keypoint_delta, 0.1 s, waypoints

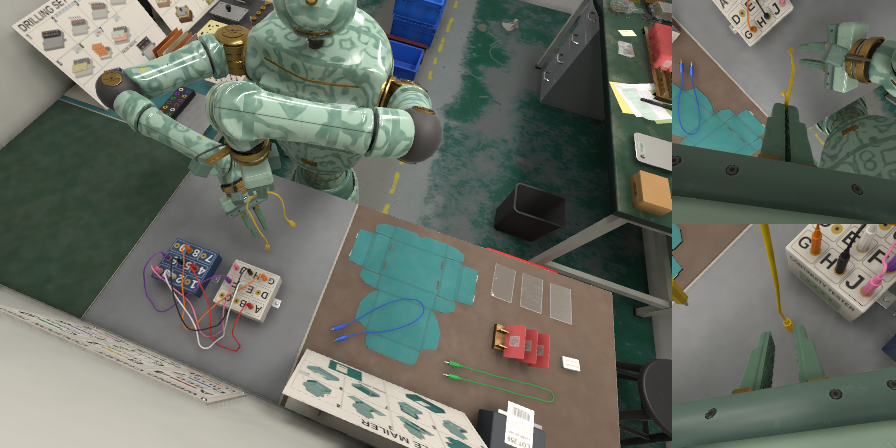R -164 777 371, 36 79 -50, -81 0 -59, 22. L -118 535 342, 0 100 0, -33 0 95, 2. Base. Camera 875, 5 89 45, 100 -6 0

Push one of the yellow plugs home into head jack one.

R501500500498501500498501500 L503514503501500496499500504 B500500500
